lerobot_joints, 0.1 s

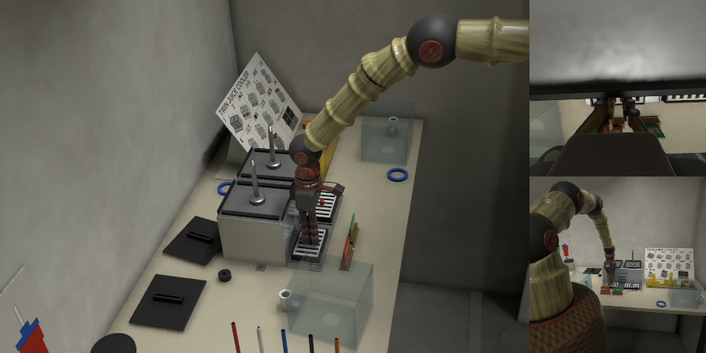R joints -35 62 19 60 0 38 -3, 612 410 51, 0 0 -100, 63 -78 0, 12. Torso joints 427. Base. Camera -421 1152 1164, 70 -42 -58, -57 -82 -10
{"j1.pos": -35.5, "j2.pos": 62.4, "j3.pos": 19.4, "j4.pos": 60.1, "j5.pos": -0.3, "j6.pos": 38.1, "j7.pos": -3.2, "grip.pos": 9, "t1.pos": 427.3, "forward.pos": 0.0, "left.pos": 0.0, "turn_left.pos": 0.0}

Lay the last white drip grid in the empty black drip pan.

{"j1.pos": -35.5, "j2.pos": 62.6, "j3.pos": 19.4, "j4.pos": 59.9, "j5.pos": -0.3, "j6.pos": 38.0, "j7.pos": -3.2, "grip.pos": 5, "t1.pos": 427.3, "forward.pos": -0.2, "left.pos": -0.1, "turn_left.pos": 0.0}
